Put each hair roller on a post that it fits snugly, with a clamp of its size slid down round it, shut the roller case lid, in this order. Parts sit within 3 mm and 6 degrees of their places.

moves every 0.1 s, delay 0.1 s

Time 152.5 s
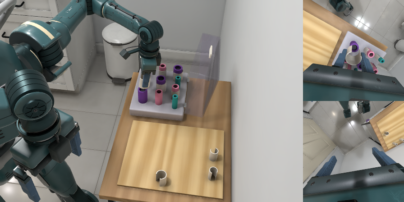C546 R456653346499600500551501586110e388610315 L493725491488599502488497599041e441670538

L500502500
L500501500500500500500
L500501500
hold
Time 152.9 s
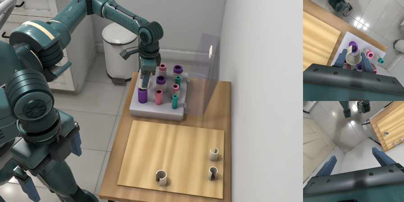C546 R456653346499600500551501586110e388610315 L493726491488599502488496599041e441670538

hold
hold
L500506500
L499512499
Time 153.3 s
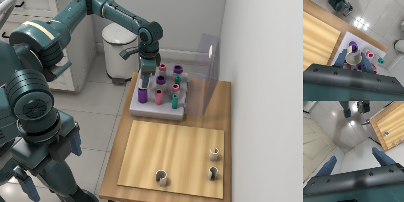C546 R456653346500600500551501586110e388610315 L493727491488599502488497599041e441670538

L498513500
L498510500
L498507500
L499505500
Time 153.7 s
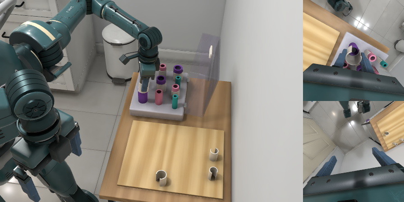C546 R456653346500600500551501586110e388610315 L492732491488599502488497599041e441670538

L500503500
hold
hold
hold
L499502501498500497500
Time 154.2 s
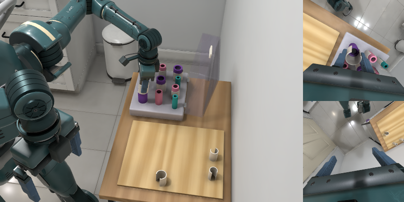C546 R456653346499600500551501586110e388610315 L492732491488599502488497599041e441670538

L499505501497500494500
L499509500497500493500
L499513500498501493500e485504503
L499519500499501495500e492504501
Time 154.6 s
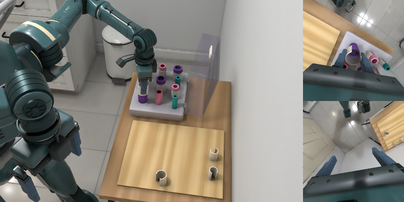C546 R456653346499600500551501586110e388611315 L492736491497600498489502599041e435671539

L500522500500501498500
L500520500
L500516500500500500510
L500510500500500500509
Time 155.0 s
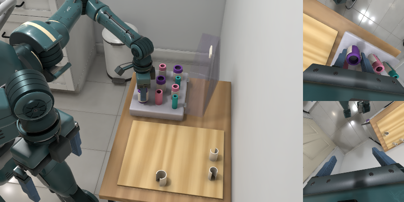C546 R456653346499600500551501586110e388611315 L492745491499600498489502599044e436670539

L500505500
hold
hold
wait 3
L500497500
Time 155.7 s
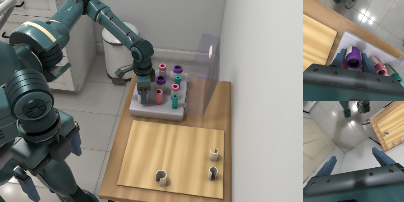C546 R456653346499600500551501586110e388611315 L492746491499600498490502599050e437670539

L500492500
L500481500500502500500
L501470499500504500500e494502501
L504465496500507500500e499504500
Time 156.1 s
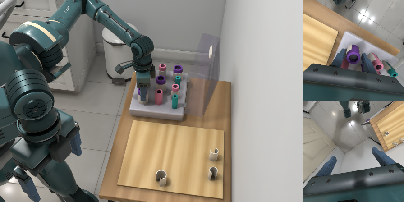C546 R456653346499600500551501586110e388610315 L492738491499600498492502600050e435671539

L509467491500509500489
L519479480500511500500
L529493471500512500500
L534503466500513500500
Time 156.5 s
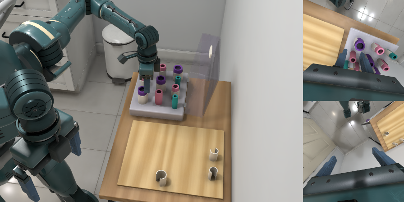C546 R456653346500600500551501586110e388610315 L500728483499600498508502600039e446669536

L536507463500514500500
L536509462500513499500
L537510462500513499500
L537510463500514499500
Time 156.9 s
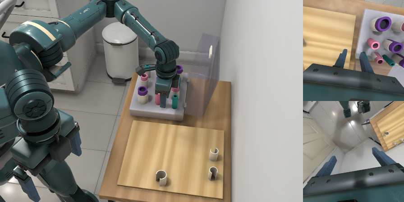C546 R456653346500600500551501586110e388610315 L516732466499600499529501596039e469666524

L537510463500514499500
Re500500501 L537510463500513499500e537495460
L537510464500513500500
L538509464500513499500
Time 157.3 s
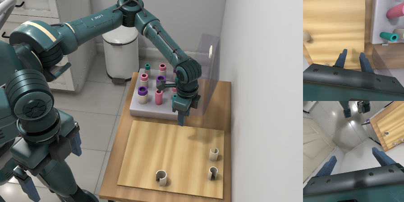C546 R456653346500600500551501586110e388610315 L532736450499600500548501588039e486664507

L537511464500513499500
L536511466500512499500
L533511468500510499500
L526511476500506499500
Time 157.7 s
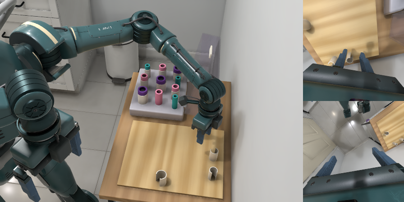C546 R456653346500600500551501586110e388610315 L549742433499600500564500577039e496667486

L518510484500503500500
L510508492
L505505497
hold
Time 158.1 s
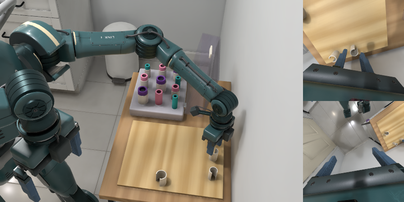C546 R456653346500600500551501586110e388610315 L553745430499600500565500576039e498670477

hold
hold
L501508500e500499497
L502515500
L501519500
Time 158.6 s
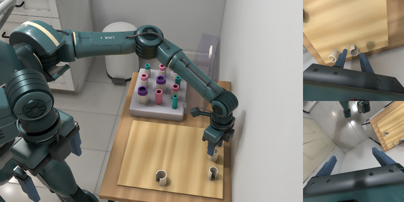C546 R456653346500600500551501586110e388610315 L553747430500600500565500576039e498671476

L500519501500500500480
L500513500
L501505500
L500502500
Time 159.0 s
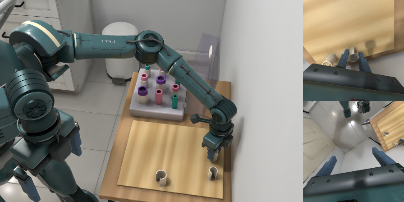C546 R456653346499600500551501586110e388610315 L554753430500600500565500576027e498674474

hold
hold
L500499500500500500490
L499494501
L499482501500498500500
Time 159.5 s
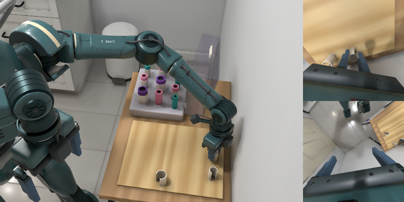C546 R456653346499600500551501586110e388610315 L553752430500600500565500576026e498673475

L497470502500495500500
L494459505500491501500
L490454510500487502500
Re500501500 L485456515501484502500e493477525
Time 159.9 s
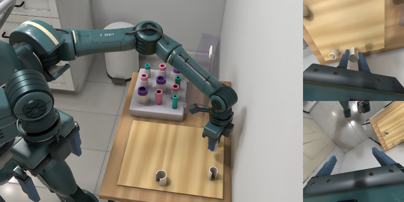C546 R456653346499600500551501586110e388610315 L551736432499600500554501584026e497666482

L479461520501483502500e490479530
L473468526501483502500
L468476531501483502500
L465485535501483503500
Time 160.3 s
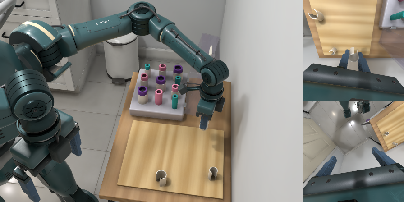C546 R456653346499600500551501586110e388610315 L540722443497600501531500595026e490659498

L466491537501483503500
L470494541501483502500
L474496544502483502500
L480497547502482503500
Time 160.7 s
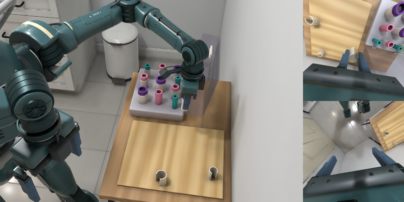C546 R456653346499600500551501586110e388610315 L525718463493600501502499600026e478662516

L487496549502483503500
L494497551502483502500
L499498552502483502500
L504499551502483502500
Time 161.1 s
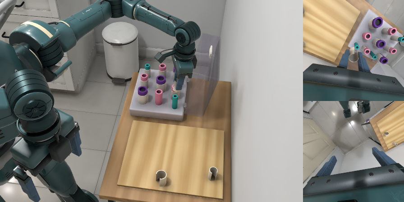C546 R456653346500600500551501586110e388610315 L523717483490600501479497598026e467665526

L507502550503484501500
L508508546503486501500
L507513540502488501500
L505516527501493501500
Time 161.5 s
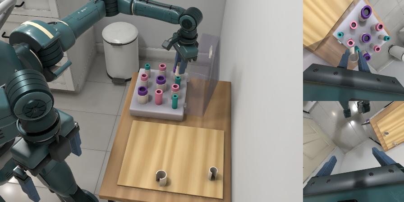C546 R456653346500600500551501586110e388610315 L526720503488599501459494591026e462666529

L502517515
L501513506
L501507502
L500503500
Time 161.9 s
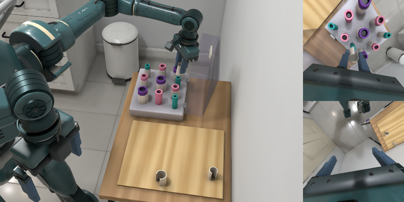C546 R456653346500600500551501586110e388610315 L527726507487599502457493590026e462666529

L500502499
hold
hold
hold
L500506500
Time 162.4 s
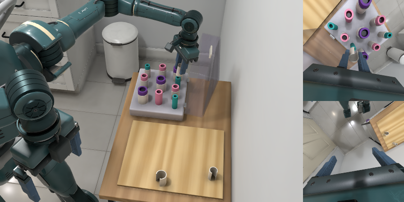C546 R456653346500600500551501586110e388610315 L527726507488599502457493590026e462666529

L500511500
L499512500
L499510500
L499507500
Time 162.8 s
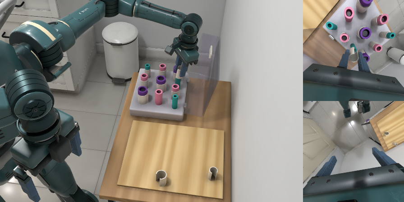C546 R456653346499600500551501586110e388610315 L527730507487599502457493590026e462666529

L500505500
L500503500
hold
hold
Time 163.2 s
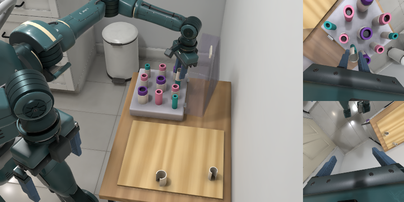C546 R456653346499600500551501586110e388610315 L527732507488599502457493590026e462666529

L499502501499499496500
L499505501498499493500
L498508500498499492500
L499513500499499493500
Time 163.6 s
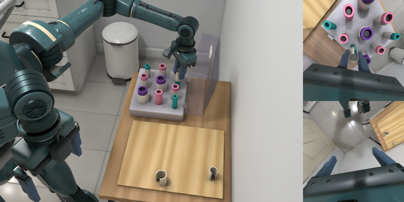C546 R456653346500600500551501586110e388610315 L526734507494600500456498590026e458667531

L500519501499499495500
L500522500
L500520500500499500500
L500516500500499500510
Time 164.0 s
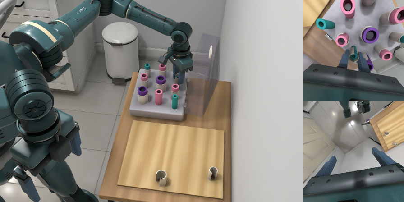C546 R456653346500600500551501586110e388610315 L526742507500600498455501589026e458667531

L500510500500500500509
L500505500
hold
hold
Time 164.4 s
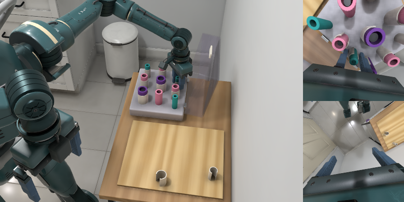C546 R456653346500600500551501586110e388610315 L526746507500600499454501589035e458667531

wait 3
L500497500
L500492500
L500481499
L499471496
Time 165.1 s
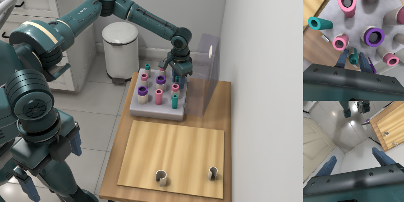C546 R456653346499600500551501586110e388610315 L526743507500600499454501589035e457667532

L496466486500499500500
L494468475501499500511
L491479464
L490492455500499500500
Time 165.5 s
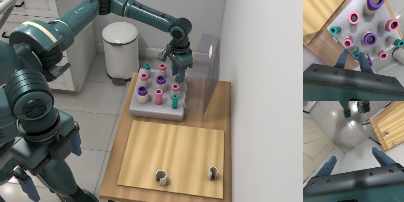C546 R456653346499600500551501586110e388610315 L524730499500600499453501588045e457666532

L489501450
L488506448
L488507449500499500500
L489507449
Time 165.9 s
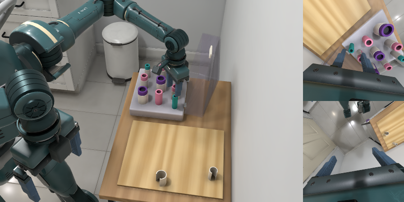C546 R456653346499600500551501586110e388610315 L519730477500600499452501588046e464666527

L490508448
Re500500500 L491509449500499500500e529497476
L491508449e530495472
L492507449
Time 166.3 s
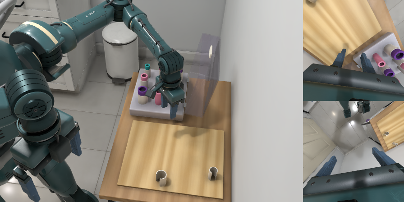C546 R456653346499600500551501586110e388610315 L514734452500600500451500587046e477665517

L492509448
L494509448499499500500
L494510448
L494510449500499500500e524501456
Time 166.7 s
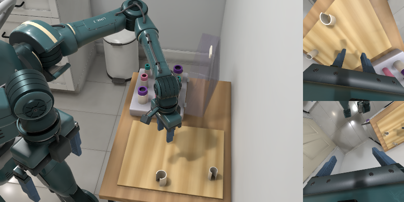C546 R456653346499600500551501586110e388610315 L511738432500600500450500587046e490666500

L495509451
L495510455
L496511465
L498510476
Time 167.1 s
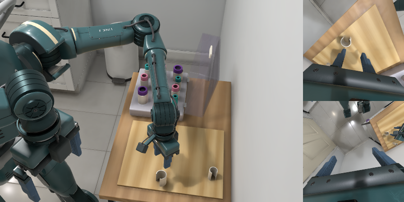C546 R456653346499600500551501586110e388610315 L508742411500600500450499586046e497668482

L499507487
L499504495
hold
hold
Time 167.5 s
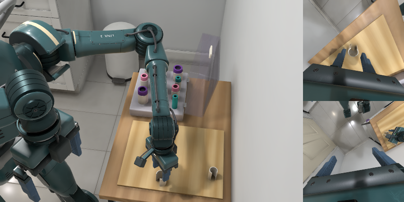C546 R456653346500600500551501586110e388610315 L508745406500600500450500586046e498669478

hold
L501507501
L501515501
L500519500
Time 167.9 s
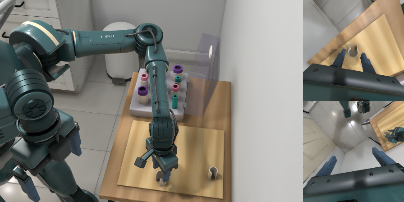C546 R456653346500600500551501586110e388610315 L508748407500600500450500586046e498671478

L500518500500500500480
L500513500e500503498
L500506500e501498497
Le500500500
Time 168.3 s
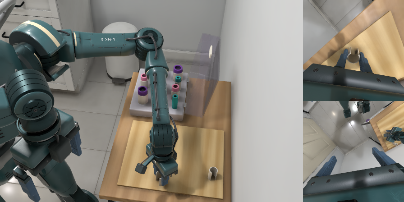C546 R456653346500600500551501586110e388610315 L508753407500600500450500586033e498672477

hold
hold
L500501500500499500490
hold
